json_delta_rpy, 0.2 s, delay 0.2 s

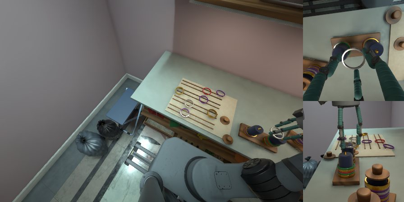R 487 -347 141, 0 1 -100, -58 81 1, 67. Base. Camera -3 200 789, 43 24 -87, 49 -87 0

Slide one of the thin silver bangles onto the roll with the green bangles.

{"arm": {"position": {"x": -1.7, "y": -9.5, "z": -0.2}, "grip": 0.49}}
